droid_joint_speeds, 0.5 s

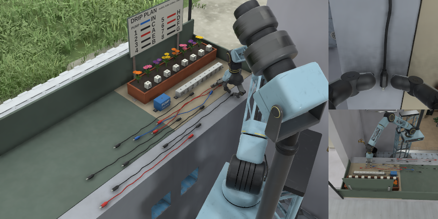R joints 82 49 23 83 -28 49 -32, 356 -742 929, -2 -10 -99, 96 -28 0, 22, tips 0 -24 158, 30 125 157, 0 21 160, -30 125 157. Torso joints 517. Camera -88 957 2276, 36 -67 -65, -88 -47 0

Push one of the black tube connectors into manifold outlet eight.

[-0.02, 0.03, -0.02, 0.00, -0.01, -0.04, 0.01, 0.85, 0.000, 0.000, 0.000, 0.000, 0.000, 0.000, 0.000, 0.000, 0.000, 0.000, 0.000, 0.000, 0.000]
